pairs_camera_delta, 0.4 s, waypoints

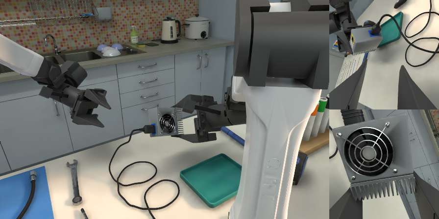R 25 33 617, -74 17 65, -11 -99 13, 70. L -158 17 601, 90 40 -17, -38 92 13, 48. Camera 412, -3 -90 -43

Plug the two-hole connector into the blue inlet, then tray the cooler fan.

R: position x=+25 y=+11 z=-10 rotation rx=-6.7 ry=+1.8 rz=-11.1 grip=-10 | L: position x=-31 y=-3 z=+8 rotation rx=+5.0 ry=-0.9 rz=+9.2
